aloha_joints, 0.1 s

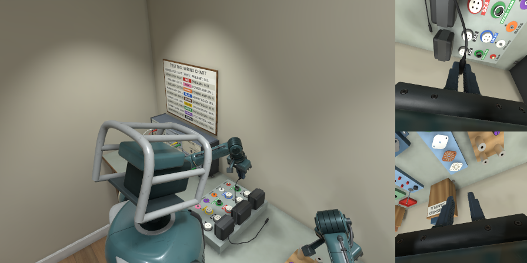R joints 73 41 -53 109 58 -102 53, 532 -194 1118, 50 0 -87, 0 100 0, 28. L joints 59 49 -40 93 56 -102 44, 549 346 1045, 30 9 -95, -30 95 -1, 11. Torso joints 447. Base. Camera -54 -450 1779, 38 81 -44, 90 -43 -2
[1.022, 0.847, -0.699, 1.624, 0.971, -1.778, 0.766, 0.10, 1.268, 0.716, -0.930, 1.902, 1.011, -1.772, 0.926, 0.25, 0.447, 0.000, 0.000, 0.000]

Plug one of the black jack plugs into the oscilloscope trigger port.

[1.049, 0.771, -0.729, 1.611, 0.943, -1.793, 0.783, 0.00, 1.268, 0.716, -0.930, 1.902, 1.011, -1.772, 0.926, 0.25, 0.447, 0.002, 0.013, 0.032]
